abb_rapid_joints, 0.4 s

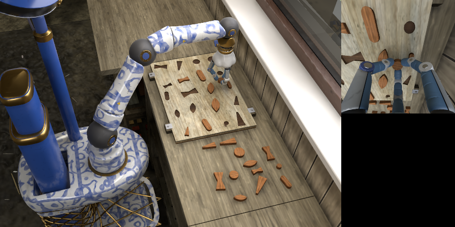R joints -37 36 -39 62 22 89 33, 573 143 862, -1 0 -100, 87 -50 0, 19, tips 0 -19 146, 14 8 146, -16 9 146. Torso joints 274. Base. Camera 90 -921 1943, 16 64 -75, 97 -25 0
MoveAbsJ [-36.7,36.3,-39.1,61.9,21.8,88.9,32.5], vmax, fine, tool0;
g_MoveTo 19.2;
Set_thumb [0.0,-18.9,145.7];
Set_index [14.2,7.6,145.9];
Set_middle [-15.5,8.6,145.8];
Set_torso [273.6];
Set_base [0.0,0.0,0.0];

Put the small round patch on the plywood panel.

MoveAbsJ [-35.6,46.0,-35.8,45.3,25.2,94.3,40.6], vmax, fine, tool0;
g_MoveTo 4.5;
Set_thumb [0.0,-8.8,141.5];
Set_index [1.1,0.0,139.0];
Set_middle [-2.4,1.2,138.8];
Set_base [0.2,0.0,0.0];
